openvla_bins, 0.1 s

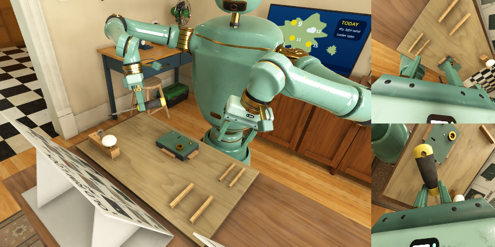R -157 -62 811, 17 93 32, 12 31 -94, 26. L 129 44 615, -26 72 64, -95 -31 -4, 59. Base. Camera 551, 4 -83 -56

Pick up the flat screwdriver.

138 128 115 123 158 125 0 122 121 129 142 103 112 138 128 128 128
